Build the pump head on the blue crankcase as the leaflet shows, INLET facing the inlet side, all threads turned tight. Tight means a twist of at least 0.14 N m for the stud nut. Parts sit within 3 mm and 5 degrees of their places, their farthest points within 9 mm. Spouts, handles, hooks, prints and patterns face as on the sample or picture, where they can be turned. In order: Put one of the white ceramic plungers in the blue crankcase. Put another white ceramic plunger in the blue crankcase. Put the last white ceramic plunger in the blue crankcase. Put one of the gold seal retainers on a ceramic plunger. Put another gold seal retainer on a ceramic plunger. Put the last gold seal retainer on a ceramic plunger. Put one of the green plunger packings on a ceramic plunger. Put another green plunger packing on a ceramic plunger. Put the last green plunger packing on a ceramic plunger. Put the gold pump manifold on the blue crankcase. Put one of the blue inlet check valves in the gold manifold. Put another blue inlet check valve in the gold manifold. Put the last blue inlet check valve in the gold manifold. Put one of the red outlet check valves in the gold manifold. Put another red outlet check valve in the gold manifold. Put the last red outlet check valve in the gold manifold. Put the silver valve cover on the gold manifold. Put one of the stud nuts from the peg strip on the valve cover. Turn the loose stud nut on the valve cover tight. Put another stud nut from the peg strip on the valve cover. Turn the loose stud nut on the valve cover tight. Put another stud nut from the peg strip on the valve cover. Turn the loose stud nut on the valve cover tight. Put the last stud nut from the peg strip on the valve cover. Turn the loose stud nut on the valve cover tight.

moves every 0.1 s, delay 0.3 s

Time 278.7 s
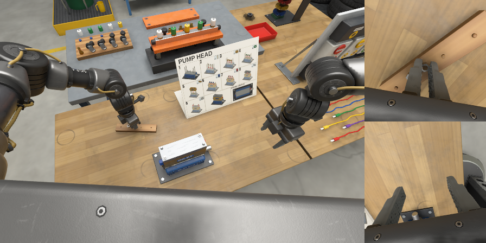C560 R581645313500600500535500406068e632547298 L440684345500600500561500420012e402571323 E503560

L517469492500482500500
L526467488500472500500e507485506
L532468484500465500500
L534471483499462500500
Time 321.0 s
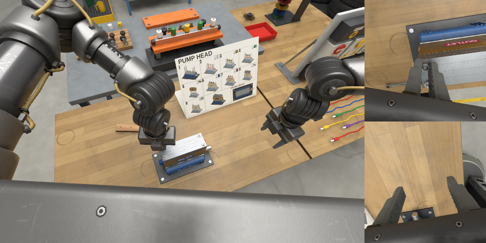C560 R580645313499600500535500406068e632547297 L479646303500600501599500487012e437545333 E503560

L498500499500564501500e503496500
L498500499500564501500
L498500500500565501500
L498500500501563501500e506496500
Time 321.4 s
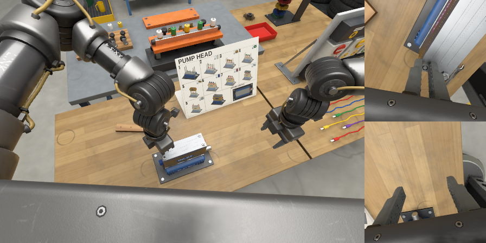C560 R580645313499600500535500406068e632547297 L480646303500600501552500415012e437545333 E503560

L498500500501564501500
L498500500501564501500
L498500500500564501500e505496499
L498500500500562501500
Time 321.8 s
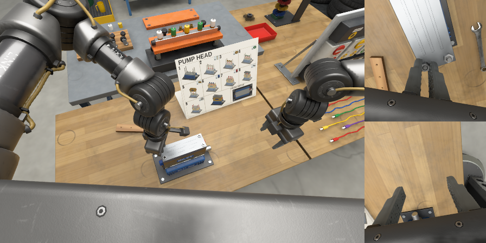C560 R580646313500600500535500406068e632548298 L480648303501600501466501406012e438545333 E503560

L498500501501555501500
L499500501501545501510
L499500501501527501509e504495500
hold
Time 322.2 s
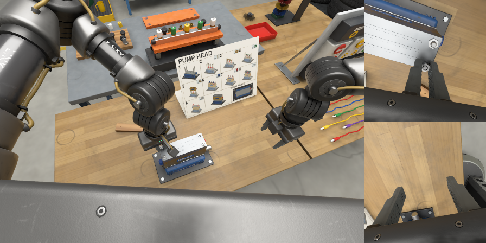C560 R580645313500600500535500406068e632547298 L480646303500600500406501467012e439541332 E503560

hold
L500500499500496500500
L500500499500475500500
L500500500500452499500
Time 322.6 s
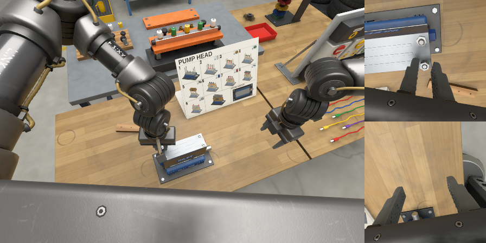C560 R581646313500600500535500406068e632547298 L480647303500600501400500499021e440541332 E503560

L500500500500439499500
L499500500500437499500e499501500
L499500500500437500500
L500500500500436500500
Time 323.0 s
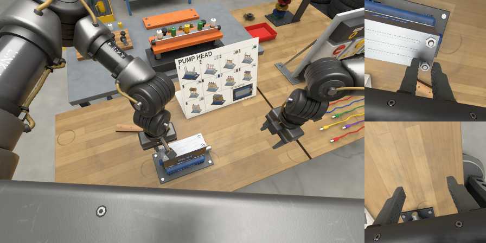C560 R580646313500600500535500406068e632547298 L479647303500600501410501456021e440542332 E503560

L501500500500437499500
L500500500500437499500
L499500499500437499500e498503500
L499500499500436500500
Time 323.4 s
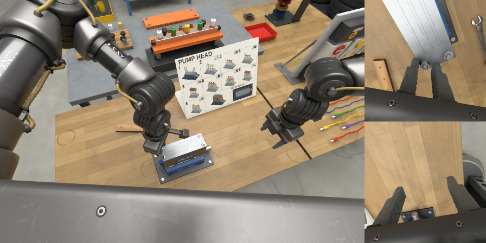C560 R580646313500600500535500406068e632547298 L479647303500600501479501402021e439543333 E503560

L500500500500436500500
Re500500501 L500500500500437500500e498503500
L500500500500436499500
L500500500500436499500
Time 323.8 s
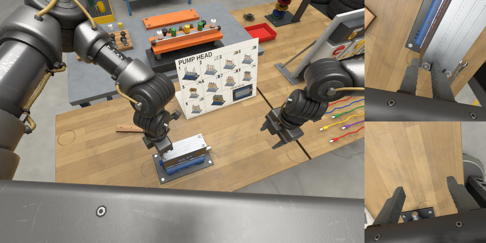C560 R581646313500600500535500406068e632547298 L480648303500600501562501422021e438545333 E503560

L500500500500435499500e499501501
L500500500500437500500
L500499499500437500500
L500500499500436500500
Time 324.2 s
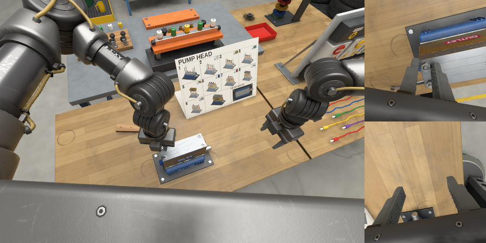C560 R581646313500600500535500406068e632547298 L479647303500600501600500501021e436547333 E503560

L500500500500436499500
L500500500500436499500e498501501
L499500500500436500500
L500500500499438500500
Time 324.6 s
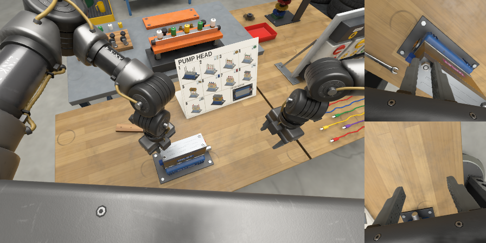C560 R580646313499600500535500406068e632547298 L479647303500600501562499578021e436548333 E503560

L500500500500445500500
L500500500500455499479
L500500500500473500500
L500500500500489500500
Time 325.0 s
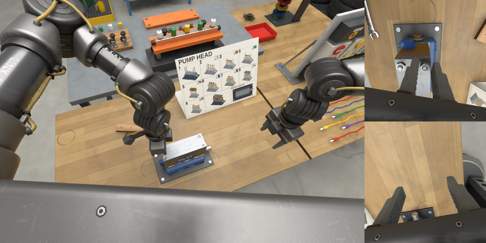C560 R581646313500600500535500406068e632547298 L479647303500600501480499598021e435549333 E503560

hold
hold
hold
hold
